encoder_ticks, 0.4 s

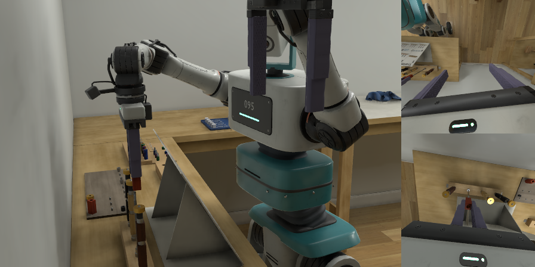R joints 116 3 -98 69 116 -93 -105, 474 25 262, -1 0 -100, -19 -98 0, 18. L joints 150 4 112 46 29 115 128, 383 485 508, 0 0 -100, 0 100 0, 128. Torso joints 388. Base. Camera 770 1033 635, -41 -87 -27, -90 43 -2
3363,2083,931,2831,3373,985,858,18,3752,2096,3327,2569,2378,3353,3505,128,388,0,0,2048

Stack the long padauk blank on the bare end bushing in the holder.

3338,2089,904,2856,3354,1029,863,0,3752,2097,3327,2568,2378,3354,3506,128,388,0,0,2048
